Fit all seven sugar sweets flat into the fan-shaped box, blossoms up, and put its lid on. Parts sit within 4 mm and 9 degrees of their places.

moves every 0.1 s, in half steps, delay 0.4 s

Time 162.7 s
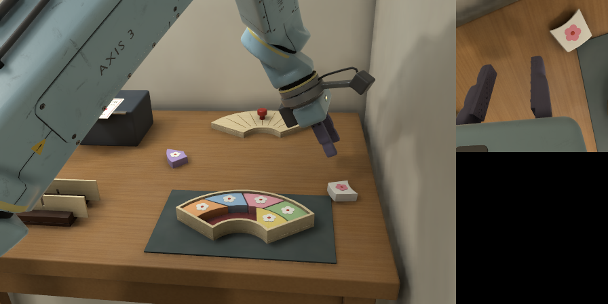C528 R536588414542589483468497405042e495496358

hold
R500496484500502496500
R497494467500506493500
R496494449500512488500e494472478
R497498439498516485500e491474480
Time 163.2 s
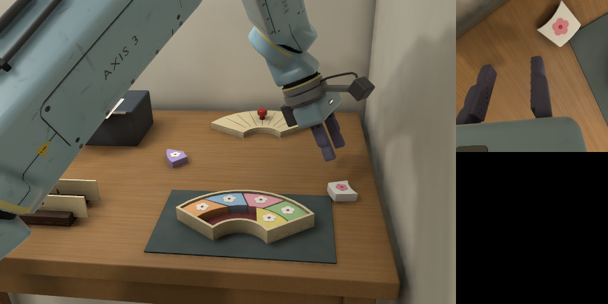C528 R535589413536590476454495411042e496499360

R496502449497512488500e490480487
R494506466498508492500
R500506484
hold
R500500500
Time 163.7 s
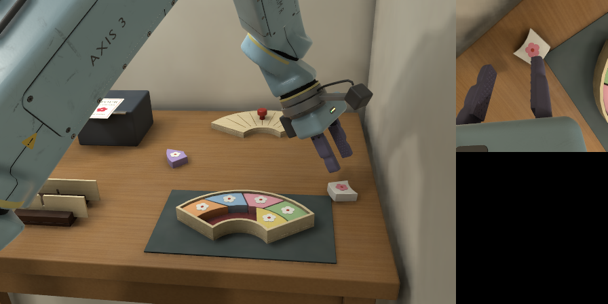C528 R535588401543586472446500416042e494493356

hold
R500502500500500500476
R507508500
R515516503
R514520504
R508520502
R503518501
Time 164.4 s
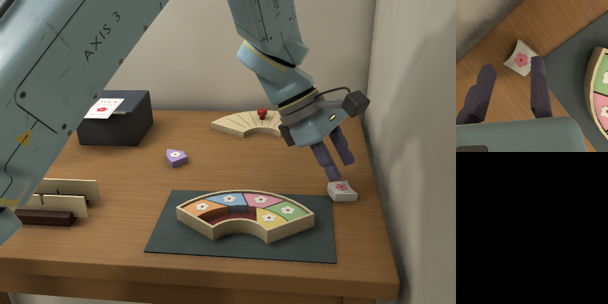C528 R534589398544585470444500417042e494492355

R500514500500502500500
R500508500
R498506501500498500500
R497506506500490500500
R494506513500482500500
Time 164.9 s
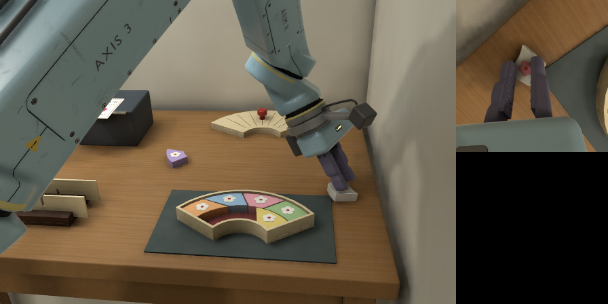C528 R537594398544585470444500417018e496496357

R491506521500474500500
R491508524501468502500
R489508525501466502500
R489508525501466502500
R492508526501466502500
